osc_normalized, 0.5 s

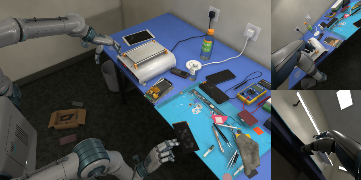R 651 -101 5, 99 -8 -13, 14 19 97, 61, tips 54 25 122, 24 101 119, 6 100 121, -12 49 100, -30 52 92. L 503 325 231, 0 0 -100, -99 -13 0, 93, tips 15 10 122, 21 -103 119, 4 -105 123, -13 -106 119, -28 -102 98. Camera 444 -423 797, 15 66 -74, 95 -29 -8

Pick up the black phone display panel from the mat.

[0.004, 0.004, 0.000, 0.000, 0.000, 0.000, -0.86, -0.027, 0.040, -0.010, 0.000, -0.050, 0.012, -0.001, -0.067, 0.003, 0.009, -0.017, -0.034, 0.027, -0.040, -0.065, 0.000, 0.000, 0.000, 0.000, 0.000, 0.000, -1.00, 0.000, 0.000, 0.000, 0.000, 0.000, 0.000, 0.000, 0.000, 0.000, 0.000, 0.000, 0.000, 0.000, 0.000, 0.000]
